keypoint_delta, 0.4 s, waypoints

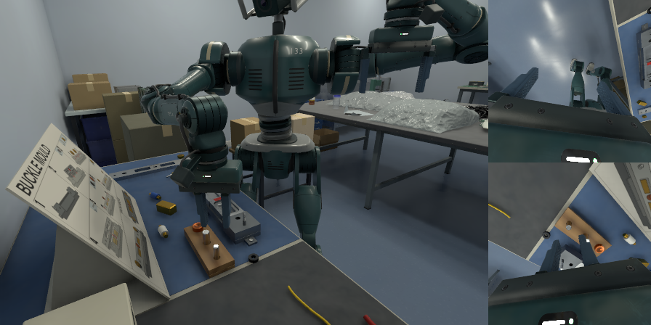R -64 285 427, 2 100 2, -99 1 14, 34. L 332 58 602, 0 100 0, -99 1 17, 110. Base. Camera 1188, -1 36 93, 100 3 0

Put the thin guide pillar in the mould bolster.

R499561489499500497500500501 L500500500 B500500500
